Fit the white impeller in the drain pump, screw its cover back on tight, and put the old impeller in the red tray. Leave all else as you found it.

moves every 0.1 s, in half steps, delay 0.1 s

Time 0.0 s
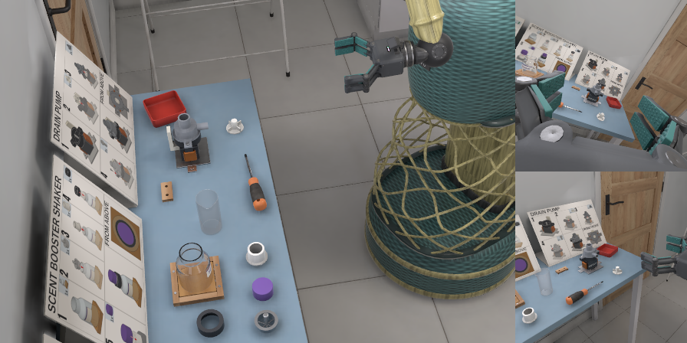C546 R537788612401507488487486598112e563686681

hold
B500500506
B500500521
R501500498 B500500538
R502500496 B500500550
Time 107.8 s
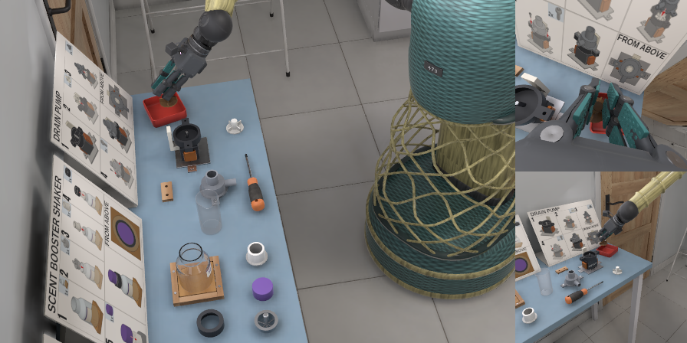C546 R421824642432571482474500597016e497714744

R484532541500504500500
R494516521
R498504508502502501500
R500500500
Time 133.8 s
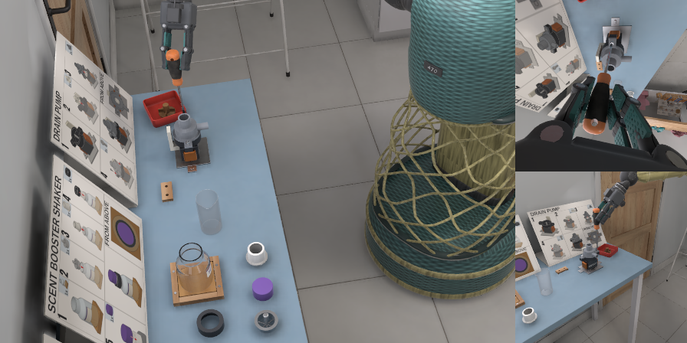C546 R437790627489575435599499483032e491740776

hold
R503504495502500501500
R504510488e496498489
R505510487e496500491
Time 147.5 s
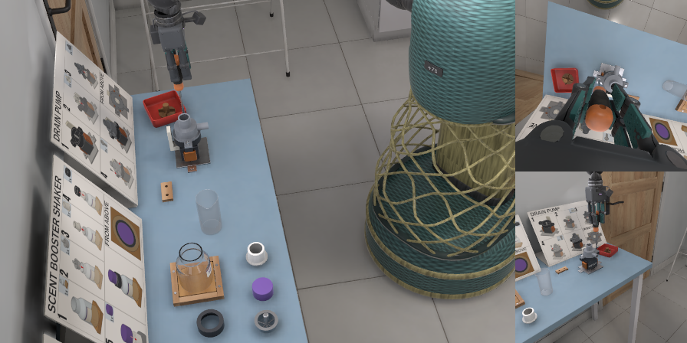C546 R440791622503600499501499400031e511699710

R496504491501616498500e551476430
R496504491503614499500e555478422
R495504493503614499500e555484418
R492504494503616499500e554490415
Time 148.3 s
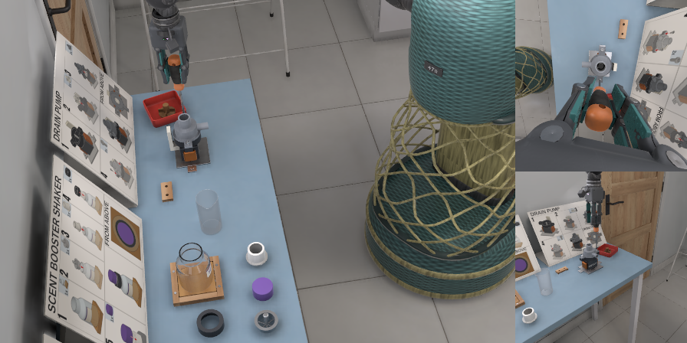C546 R437791619500600496401500516031e533692679

R496502503502566501500
R499502502502548501500
R499502502503528499500
R500502500503512499500
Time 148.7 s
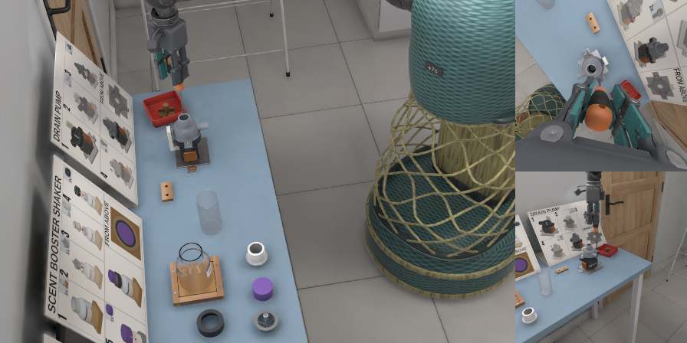C546 R436792619497600497423500564031e540694668

hold
R502502501500502500500
hold
R501502498
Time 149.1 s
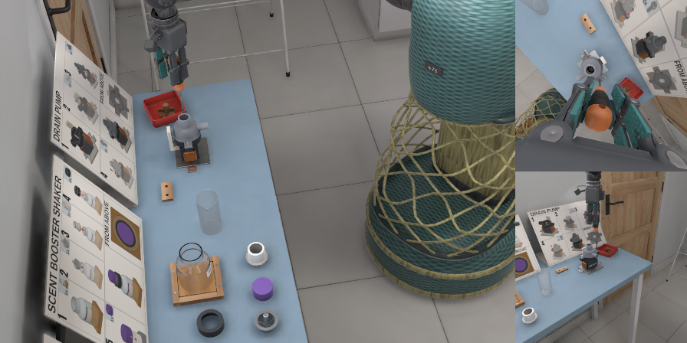C546 R436792619497600497427500568031e540694666

R501500498
R500492500
R500486500500492500500
R503484499500472500500
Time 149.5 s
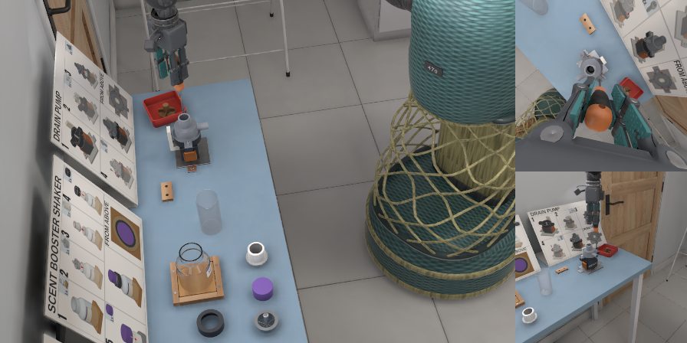C546 R436791619497600497427500568031e540694666

R506488496500446500500e478490547
R508492497498418499500
R509496500498398499500
R509498500498392499500
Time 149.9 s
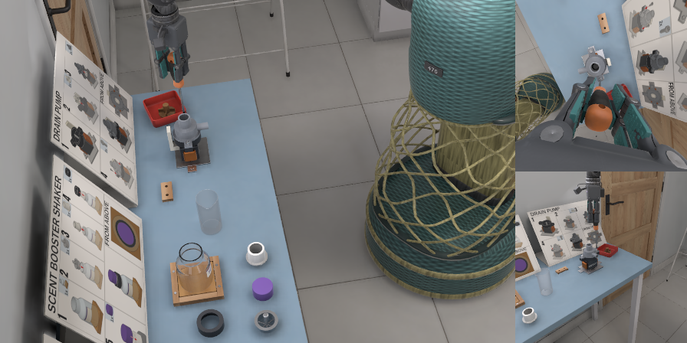C546 R437789619499600497406500535031e536692675

R509500500498392499500e447502578
R510498503498392499500e447508578
R508498506498390499500e447512574
R508500506500390500500e447518569
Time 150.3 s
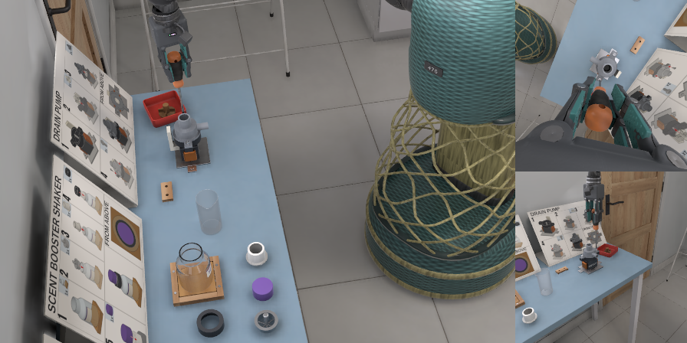C546 R438789619502600497411500454031e526692692

R508500506500390500500e446522567
R504500509500392500500e449526561
R502500510498392499500e450530558
R500500509498392499500e451534553
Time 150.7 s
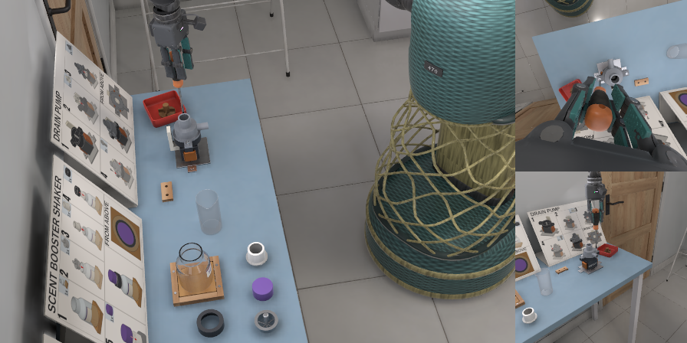C546 R440789621503600499476500403031e515697707

R498500508500390500500e452536550
R495498509500390500500e455536544
R496500507500390500500e454538542
R495500506498392499500e459538537
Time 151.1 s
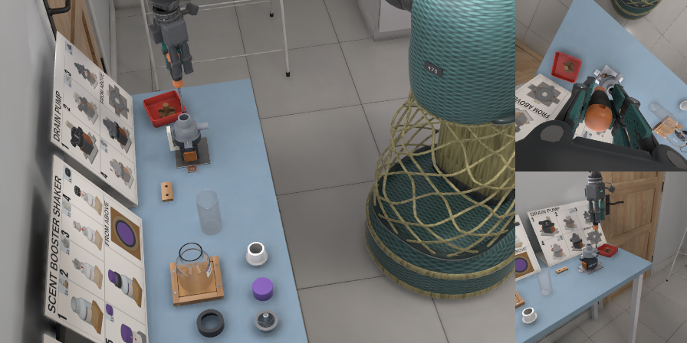C546 R439789623503600502556500417031e504704718

R491500504498390499500e460540534
R491500500500390500500e460542529
R492498498499390502500e464540527
R492500498497390501500e468540524
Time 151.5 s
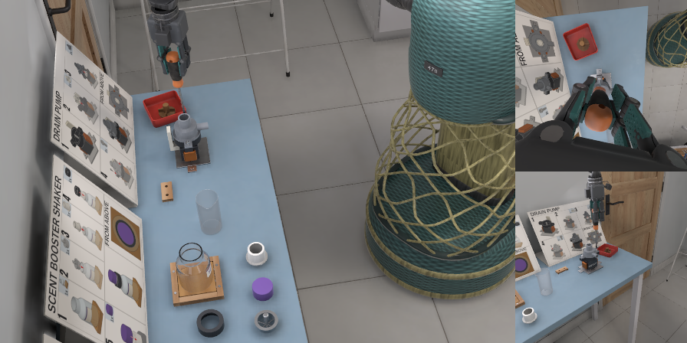C546 R437788624501600504599500486031e495713725

R493498496498390499500e469538520
R492500494500392500500e469538516
R493500492499392502500e472538515
R497500492497392501500e475536514
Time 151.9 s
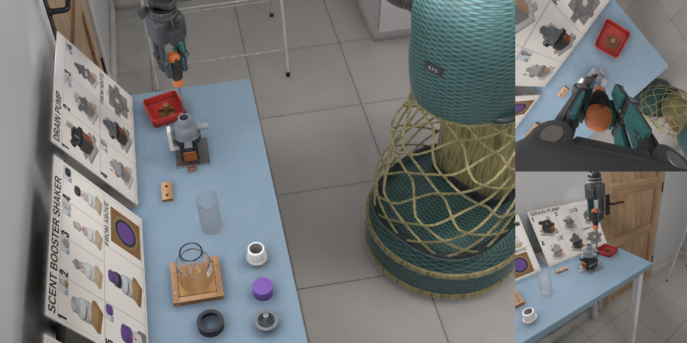C546 R435788624498600503576500564031e488722730

R500498491498394499500
R500498491500396500500e478534509
R501498489500396500500e478534509
R505500491498396499500e480532508
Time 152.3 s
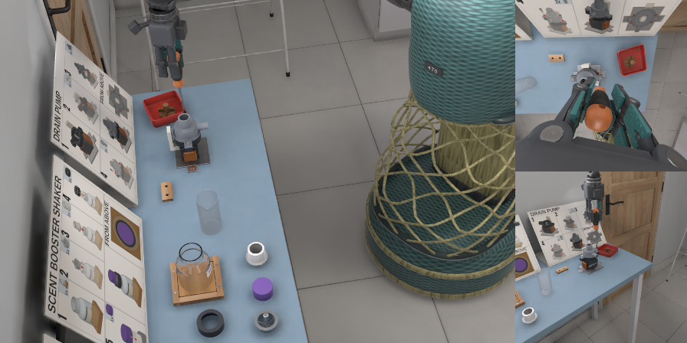C546 R434788622496600500506500600031e483729733

R506500492498396499500e482530509
R506500492497408501500e484528505
R505500494500424500500e487522504
R505500498500448500500
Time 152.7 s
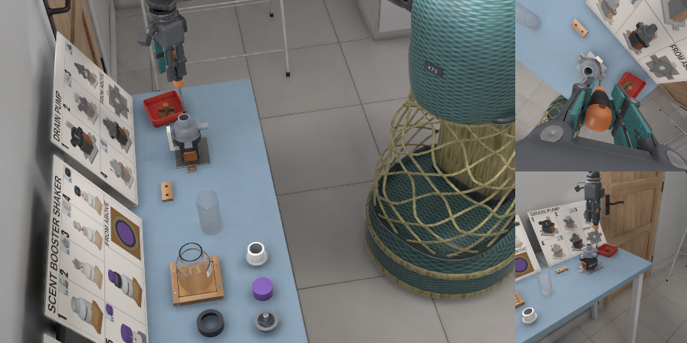C546 R435788620497600497435501576031e479736734

R504502497500468500500
R504502497500484500500
R501502498500494500500
hold
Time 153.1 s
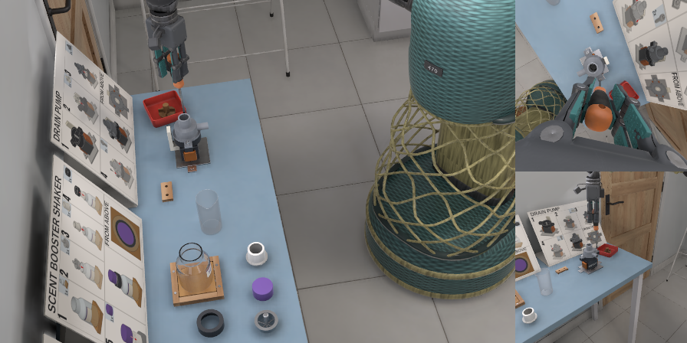C546 R436789619498600497416500555031e478738734

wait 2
R503498499
hold
R503498499
R503498499
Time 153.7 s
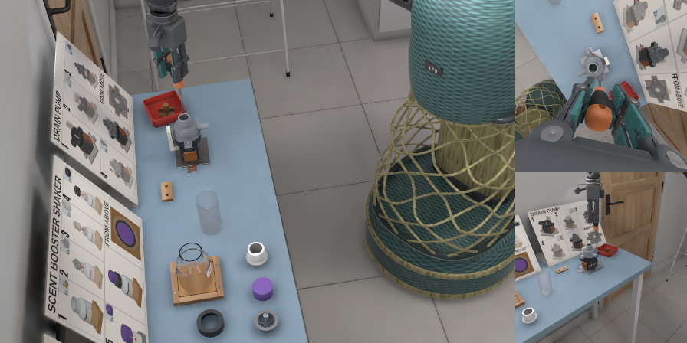C546 R436789619498600497416500554031e478738734

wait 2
R503502499
R503506499
R501508498
R500508500499504502500
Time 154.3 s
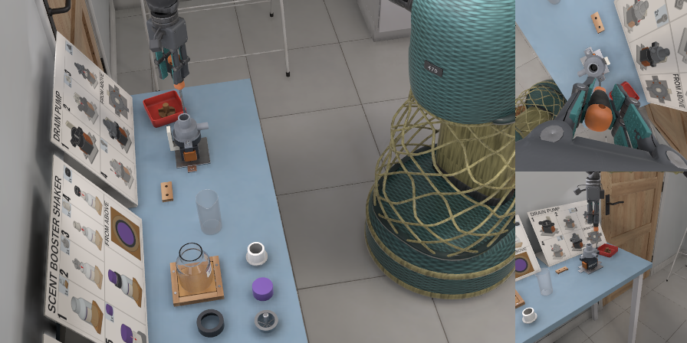C546 R436790619498600497416500554031e478738735

R499508502499528502500
R496508503502556501500
R496508504503580499500e510484494
R496508504503596499500e513480493
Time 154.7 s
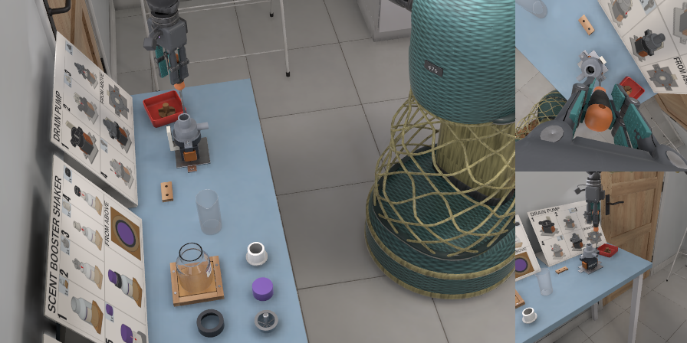C546 R435790620497600497435500576031e479736734

R498508508502604501500e515474492
R500510509502606501500
R500510509503606499500
R500510509504608497500e521468486
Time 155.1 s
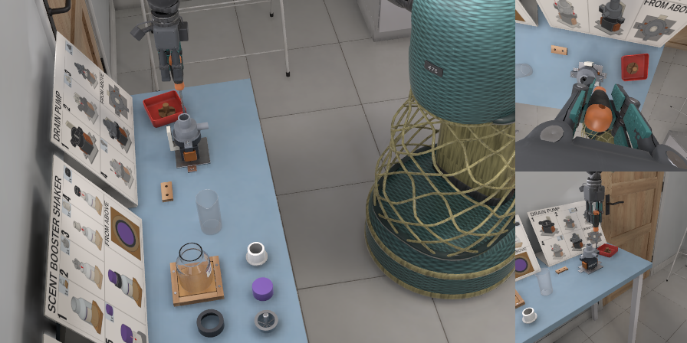C546 R435790622495600499507501600031e482731734

R502510510504610497500e521470486
R506510510503610499500e524466483
R509508509503610499500e525464481
R511508505504610497500e526464475
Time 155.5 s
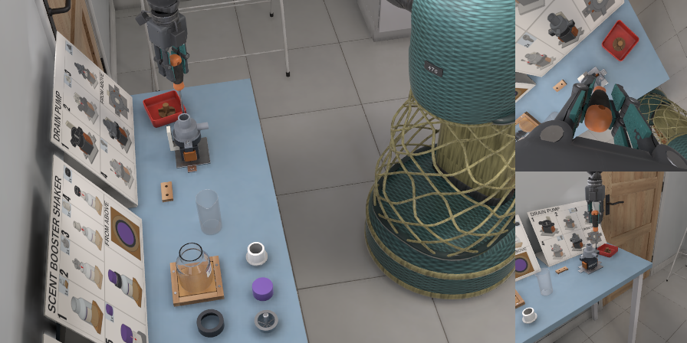C546 R436791623497600501578502562031e487724731

R508506502504610497500e529462474
R511502501503610499500e531460473
R513502502503610499500e532460472
R512502499504610497500e536460469
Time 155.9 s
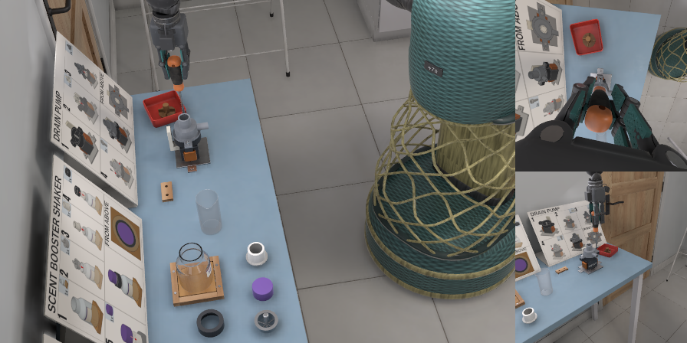C546 R438791624500600503599501483031e494715727

R509502496502612496500e539462464
R508502493501614498500e540460460
R509502491503614499500e542460456
R507502490503614499500e546462449
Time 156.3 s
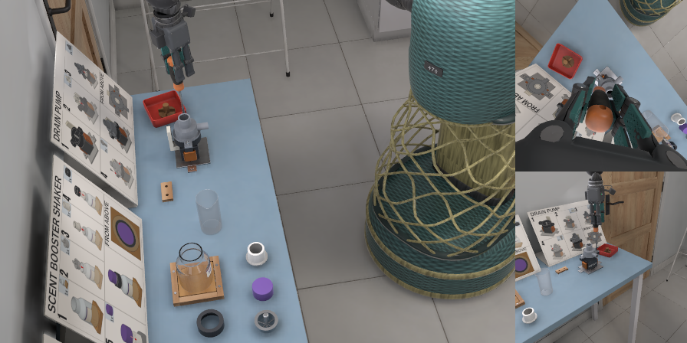C546 R439792623503600501552499414031e502706720

R504502488503614499500e548464446
R501502489503614499500e550466440
R498502490503614499500e552468437
R497502492503614499500e553474431
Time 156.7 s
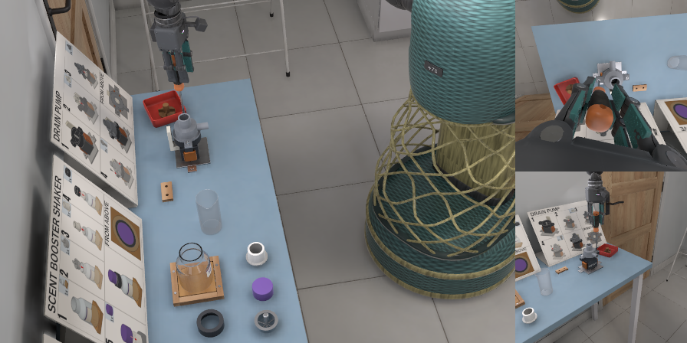C546 R440792621503600497458499409031e515697705

R495502493503614499500
R495502493503612499500e554482420
R494502495504614497500e552488419
R492502498504614497500e552494414
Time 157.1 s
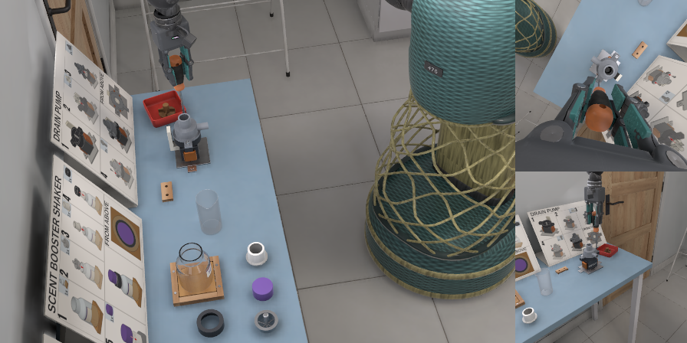C546 R438792619501600495407499463031e524693694

R492502498504612497500e550500415
R494502499503600499500e543504423
R495502502503584499500
R496500503503566499500
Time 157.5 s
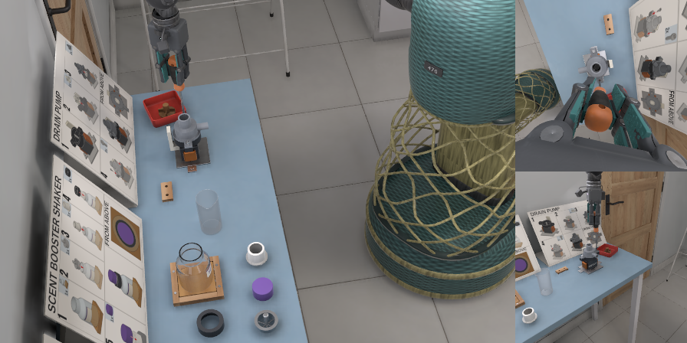C546 R436792619498600495409501541031e535692677

R499500502503546499500
R500500500504526500500
R502500501503512499500e511506474
hold
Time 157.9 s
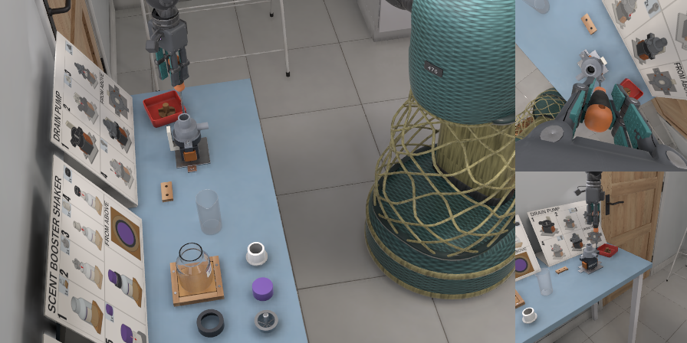C546 R436792619497600497426500567031e539694668

hold
R500494500
R501486498501498498500
R504484497500478500500
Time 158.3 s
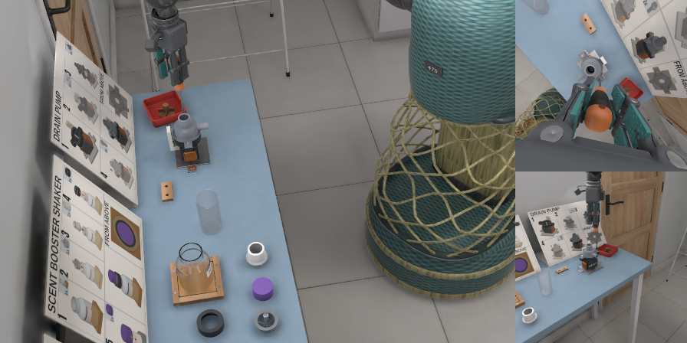C546 R436791619498600497426500567031e540694666

R505486498500452500500
R507492499500424500500
R508498497498402499500e457490577
R510500498498392499500
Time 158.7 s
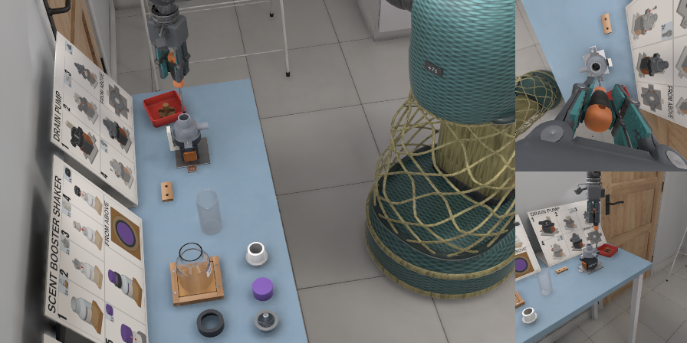C546 R437789619499600497404500529031e538692673

R510498503498390499500
R512498504498390499500e449506579
R512498504498390499500e445512578
R508500506498390499500e446518571
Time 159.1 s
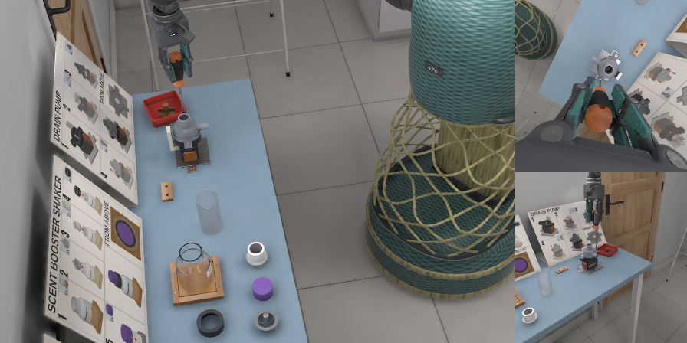C546 R439789619502600496415500448031e527692690

R505500507500390500500e446522567
R504500509500390500500e448526563
R504498511500390500500e448528559
R502500510498392499500e450532555
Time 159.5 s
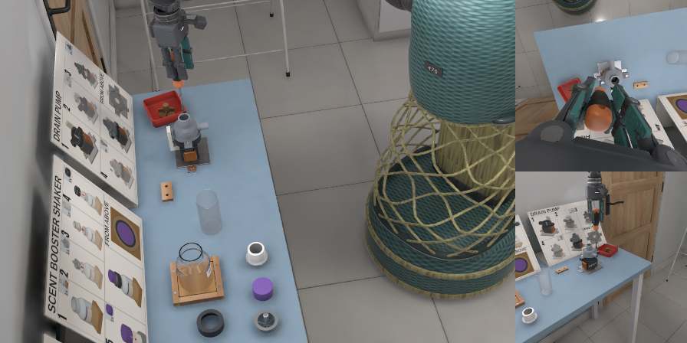C546 R440789621504600499482500402031e516696706

R498500508498390499500e451534552
R495500509500390500500e452536545
R494498508500390500500e454538542
R495500506500392500500e459540537
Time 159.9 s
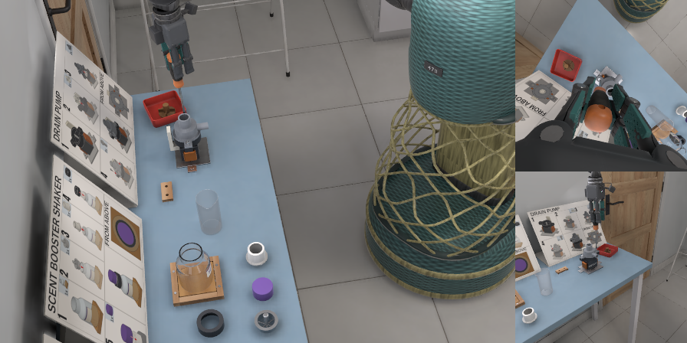C546 R439789623503600503561500421031e505704717

R494500504498392499500e460540534
R492500503498390499500
R491500500499390502500e463540528
R490500497499390502500e464540527
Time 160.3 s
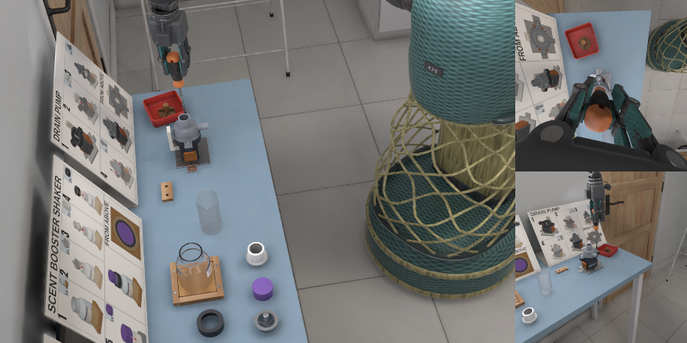C546 R437789624501600504600500493031e496712725

R491498495498390499500e467540521
R492498494498390499500e470538519
R495500493499392502500e473538518
R497500492499392502500e474536516
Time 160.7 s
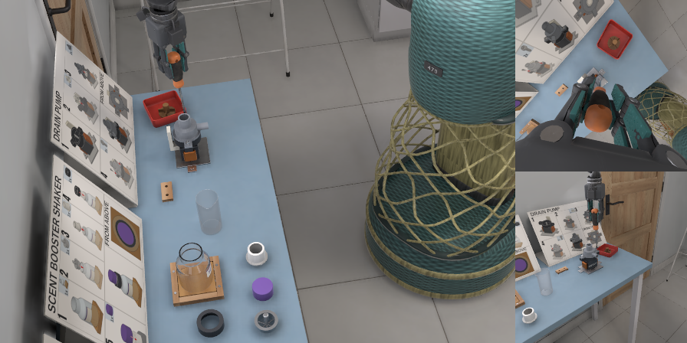C546 R435789623497600503572500569031e489721730

R498498490498394499500
R499498488498394499500
R501500489498396499500e477536511
R505500491500396500500e478536509
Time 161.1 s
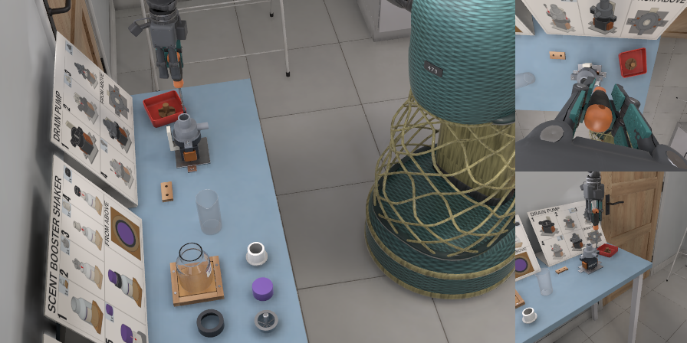C546 R434789621496600500499500600031e484728732

R504498493499396502500e480532508
R506498492498406499500e483528507
R508500493498422499500e487524504
R504502496500442500500e490518502
